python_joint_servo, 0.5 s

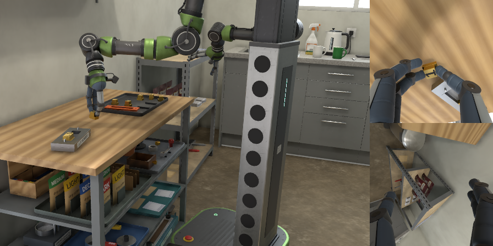R joints -3 -34 125 -32 -82 -14, 370 -295 167, 75 -19 -63, 61 58 54, 126, tips 0 -75 146, 12 74 147, -12 74 147. L joints 35 4 87 -32 -107 -64, 369 479 78, 9 -1 -100, -90 42 -9, 19, tips 0 15 146, 12 -25 147, -12 -16 145. Torso joints 789. Base. Camera -626 1486 450, 50 -82 -28, -85 -53 4
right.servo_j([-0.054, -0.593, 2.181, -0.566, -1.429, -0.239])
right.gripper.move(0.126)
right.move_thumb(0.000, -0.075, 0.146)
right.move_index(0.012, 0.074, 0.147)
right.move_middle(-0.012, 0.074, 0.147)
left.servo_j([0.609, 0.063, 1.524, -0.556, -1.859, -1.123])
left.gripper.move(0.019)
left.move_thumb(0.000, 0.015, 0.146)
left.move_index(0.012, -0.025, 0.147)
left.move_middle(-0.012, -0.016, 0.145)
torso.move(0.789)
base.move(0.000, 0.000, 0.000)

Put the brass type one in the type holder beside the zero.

left.servo_j([0.901, 0.288, 1.236, -0.482, -1.881, -0.902])
left.gripper.move(0.003)
left.move_thumb(0.000, 0.008, 0.144)
left.move_middle(-0.012, -0.007, 0.142)
